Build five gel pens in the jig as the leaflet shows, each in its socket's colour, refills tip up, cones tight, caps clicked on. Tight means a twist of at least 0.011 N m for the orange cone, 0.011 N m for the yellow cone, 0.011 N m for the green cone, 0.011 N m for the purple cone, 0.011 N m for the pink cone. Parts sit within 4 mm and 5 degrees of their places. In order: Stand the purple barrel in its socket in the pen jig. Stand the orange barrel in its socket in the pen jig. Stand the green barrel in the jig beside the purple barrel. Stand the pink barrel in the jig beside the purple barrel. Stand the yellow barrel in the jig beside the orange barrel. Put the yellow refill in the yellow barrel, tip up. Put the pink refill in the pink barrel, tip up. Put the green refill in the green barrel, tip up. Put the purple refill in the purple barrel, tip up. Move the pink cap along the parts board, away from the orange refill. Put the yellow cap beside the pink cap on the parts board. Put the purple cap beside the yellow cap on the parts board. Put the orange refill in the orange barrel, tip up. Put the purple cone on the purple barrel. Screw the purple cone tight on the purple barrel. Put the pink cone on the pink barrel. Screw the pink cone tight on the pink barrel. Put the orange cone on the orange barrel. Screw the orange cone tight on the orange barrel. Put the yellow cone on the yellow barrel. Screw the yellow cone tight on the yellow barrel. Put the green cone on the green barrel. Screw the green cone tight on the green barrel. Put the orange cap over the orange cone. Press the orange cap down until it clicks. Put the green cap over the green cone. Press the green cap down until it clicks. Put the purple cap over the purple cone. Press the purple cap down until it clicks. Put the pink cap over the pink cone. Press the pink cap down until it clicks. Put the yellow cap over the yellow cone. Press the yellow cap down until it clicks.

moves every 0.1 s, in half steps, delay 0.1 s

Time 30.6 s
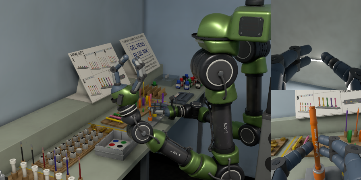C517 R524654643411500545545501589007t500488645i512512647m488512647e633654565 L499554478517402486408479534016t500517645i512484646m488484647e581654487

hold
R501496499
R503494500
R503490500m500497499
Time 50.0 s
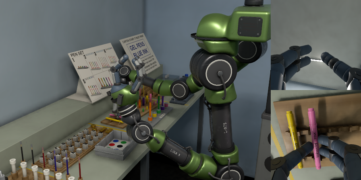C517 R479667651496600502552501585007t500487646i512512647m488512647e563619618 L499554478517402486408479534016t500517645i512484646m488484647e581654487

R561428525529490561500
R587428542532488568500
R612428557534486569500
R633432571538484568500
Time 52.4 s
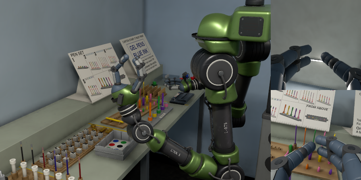C517 R547634693409502542539467586004t500489646i512510646m488511647e620652604 L500554478517402486408479534016t500517645i512484646m488484647e581654487

R412462478624470449500
R413464479626466445500
R416464479624460440500
R414470481622456437500
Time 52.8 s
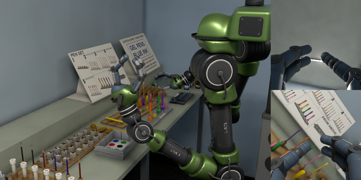C517 R531629690404503529511412546016t500483646i512516647m488516647e613649609 L499554478517402486408479534016t500517645i512484646m488484647e581654487

R413478479616452431500
R413498479607446424500
R419522479597444414500
R434550484584442402500
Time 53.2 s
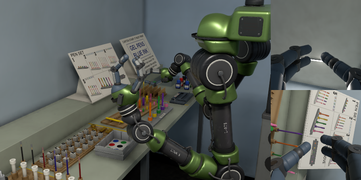C517 R516626686404527511471407477017t500483646i512516647m488517647e601644616 L500554478517402486408479534016t500517645i512484646m488484647e581654487

R451574488568442391500
R469590493550442380500
R480598496534444377500
R489596500514450379500
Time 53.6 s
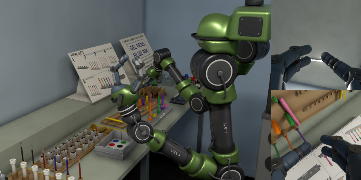C517 R507638684434575504445455429017t500483646i512516647m488517647e584636618 L499554478517402486408479534016t500517645i512484646m488484647e581654487

R492590500499460392500
R497576500493474425500
R501560499495486459500
R504536499
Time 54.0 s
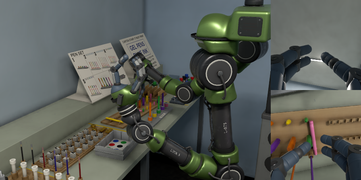C517 R506654684491600496450492414017t500483646i512516647m488517647e568623621 L499554478517402486408479534016t500517645i512484646m488484647e581654487

R504516499
hold
hold
R501500499
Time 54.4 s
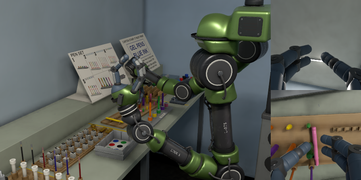C517 R507659684498600495452495413017t500483646i512516647m488517647e567622620 L500554478517402486408479534016t500517645i512484646m488484647e581654487

hold
R503510497
R503526497503500500500
R503542497
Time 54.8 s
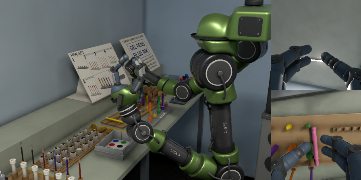C517 R507659684498600496451495413017t500483646i512516647m488517647e567622620 L499554478517402486408479534016t500517645i512484646m488484647e581654487

R503550497
R504548499501500499500
R504544499
R504530499
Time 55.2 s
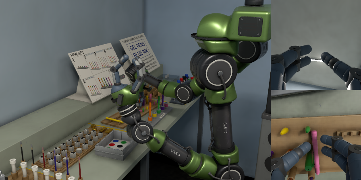C517 R507667684498600497451496413017t500483646i512516647m488517647e568624619 L499554478517402486408479534016t500517645i512484646m488484647e581654487

R503516497
R501504499
hold
hold
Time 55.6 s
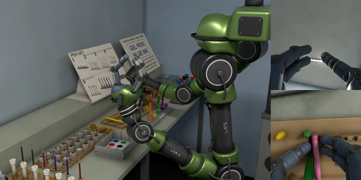C517 R507671684498600497451497413017t500483646i512516647m488517647e568624619 L500554478517402486408479534016t500517645i512484646m488484647e581654487

Rt500502500i500499500m500498500
Rt500506500i500495500m500494500
hold
Rt500506500i500495500m500494500
Rt500506500i500495500m500494500
Rt500501500i500495500m500494500
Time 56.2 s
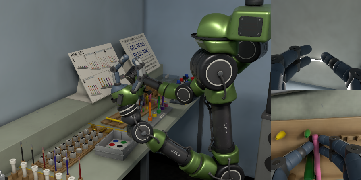C517 R507671684498600497451497413008t500487646i512513647m488512647e568624619 L499554478517402486408479534016t500517645i512484646m488484647e581654487

Rt500503499i500498499m500497499
Rt500503498m500497498
hold
hold
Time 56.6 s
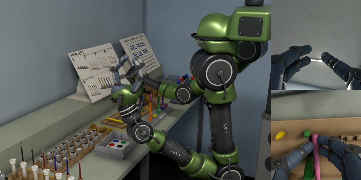C517 R507671684498600497451497413005t500488646i512511647m488510647e568624619 L499554478517402486408479534016t500517645i512484646m488484647e581654487

hold
R500492497
R499482493500502500500
R495472483
R493466471501504501500
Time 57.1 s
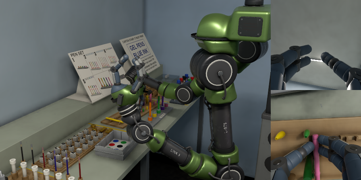C517 R507670684499600497451497413005t500489646i512512647m488510647e568624619 L499554478517402486408479534016t500517645i512484646m488484647e581654487

R492470459500504500500
R494476446500504500500
R498484439500504500500
R504492434500504500500
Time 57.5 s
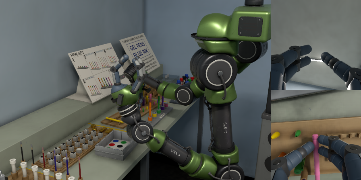C517 R505665678498600497449497414005t500489646i512512647m488510647e568625616 L499554478517402486408479534016t500517645i512484646m488484647e581654487

R507502439500504500500
R506512454
R503520470
R503524486
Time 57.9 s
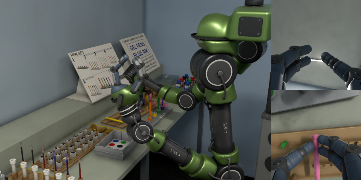C517 R506665669498600498448497415005t500489646i512512647m488510647e569630610 L499554478517402486408479534016t500517645i512484646m488484647e581654487

R503520494
R501512499
hold
R501500499
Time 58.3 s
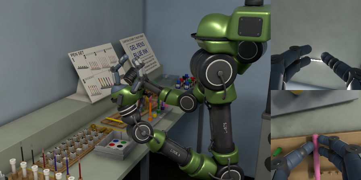C517 R506669666498600498447497415005t500489646i512511647m488510647e570631609 L499554478517402486408479534016t500517645i512484646m488484647e581654487

hold
R501498499500502500500
hold
hold
